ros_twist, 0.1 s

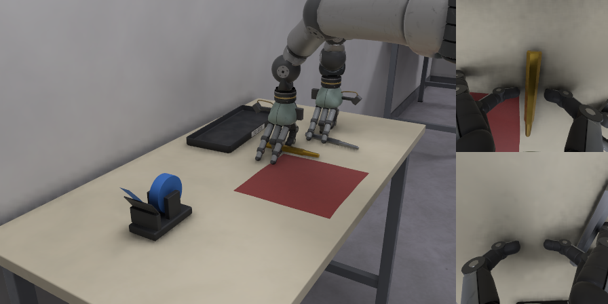R 640 -243 0, 1 -1 -100, -29 96 -1, 35, tips 0 -27 129, 23 102 129, 0 25 130, -23 104 128. L 636 -29 0, 0 0 -100, 23 -97 0, 36, tips 0 28 129, 23 -103 129, 0 -26 130, -23 -103 129. Base. Camera -150 904 510, 68 -62 -39, -68 -73 -2

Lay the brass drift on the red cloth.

right_twist: {linear: {x: 0.000, y: 0.000, z: 0.000}, angular: {x: 0.00, y: 0.00, z: 0.00}}
right_gripper: {position: 0.037}
right_thumb: {thumb_x: 0.000, thumb_y: 0.000, thumb_z: 0.000}
right_index: {index_x: 0.000, index_y: 0.000, index_z: 0.000}
right_middle: {middle_x: 0.000, middle_y: 0.000, middle_z: 0.000}
right_ring: {ring_x: 0.000, ring_y: 0.000, ring_z: 0.000}
left_twist: {linear: {x: 0.000, y: 0.000, z: 0.000}, angular: {x: 0.00, y: 0.00, z: 0.00}}
left_gripper: {position: 0.037}
left_thumb: {thumb_x: 0.000, thumb_y: 0.000, thumb_z: 0.000}
left_index: {index_x: 0.000, index_y: 0.000, index_z: 0.000}
left_middle: {middle_x: 0.000, middle_y: 0.000, middle_z: 0.000}
left_ring: {ring_x: 0.000, ring_y: 0.000, ring_z: 0.000}
cmd_vel: {linear: {x: 0.000, y: 0.000}, angular: {z: 0.00}}
